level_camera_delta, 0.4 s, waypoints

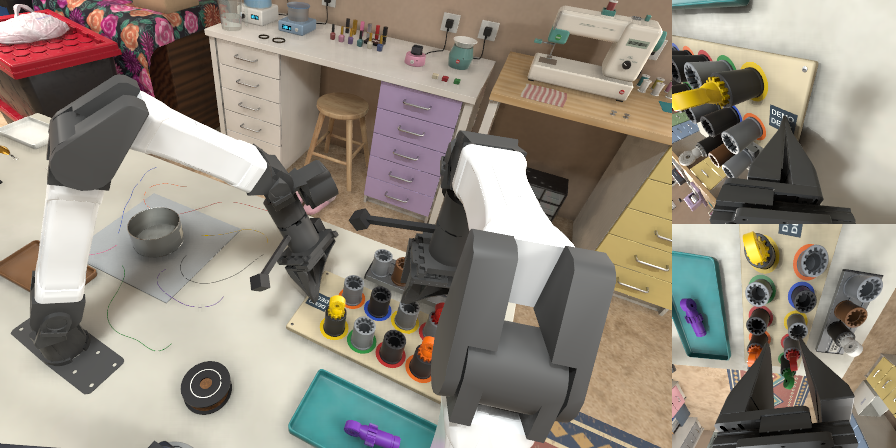R 147 488 406, 0 100 0, 11 0 99, 38. L 4 593 462, 48 85 -22, -72 52 46, 0. Camera 620, 5 66 75, 100 -8 0

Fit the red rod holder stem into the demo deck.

R568509496499504500500 L500500500
